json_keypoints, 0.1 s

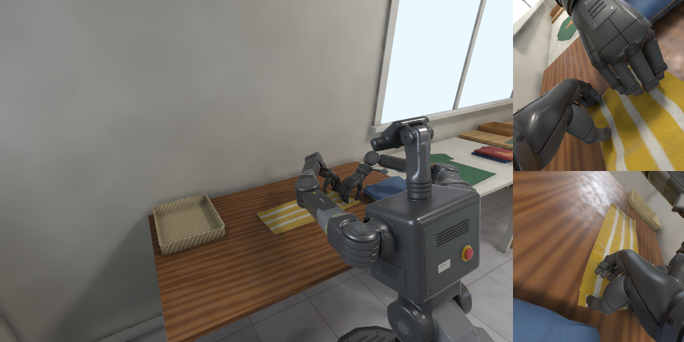R 499 -184 16, 0 4 -100, 4 100 4, 45, tips 15 17 124, 21 77 125, 4 77 125, -13 78 122, -28 80 109. L 611 -154 16, 0 -2 -100, 3 100 -2, 55, tips 15 -12 124, 21 -82 125, 4 -82 125, -12 -83 122, -28 -84 109. Base. Camera -310 699 701, 83 -38 -41, -44 -90 -5
{"right": {"points": [498.8, -189.4, 136.0, 497.4, -216.8, 14.7, 500.0, -151.8, 17.4], "thumb": [15.4, 17.0, 124.1], "index": [20.7, 76.8, 125.4], "middle": [4.3, 77.3, 125.0], "ring": [-12.8, 78.2, 121.6], "little": [-27.8, 79.8, 109.4]}, "left": {"points": [611.6, -152.0, 135.9, 612.5, -116.6, 15.3, 610.3, -191.7, 16.6], "thumb": [14.7, -12.0, 124.5], "index": [20.7, -82.2, 125.1], "middle": [4.3, -82.0, 125.2], "ring": [-12.4, -82.7, 121.7], "little": [-27.7, -84.0, 109.4]}, "base": [0.0, 0.0, 0.000]}

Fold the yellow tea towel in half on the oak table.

{"right": {"points": [499.2, -189.6, 129.0, 497.5, -217.0, 7.7, 500.0, -151.8, 10.5], "thumb": [15.0, 16.3, 124.3], "index": [20.7, 76.7, 125.5], "middle": [4.3, 77.1, 125.1], "ring": [-12.8, 78.0, 121.6], "little": [-27.7, 79.6, 109.4]}, "left": {"points": [612.1, -151.2, 133.6, 612.7, -116.5, 12.7, 610.6, -191.3, 14.4], "thumb": [14.1, -12.8, 124.5], "index": [20.6, -82.3, 125.1], "middle": [4.3, -82.1, 125.2], "ring": [-12.4, -82.9, 121.8]}, "base": [0.0, 0.1, 0.000]}
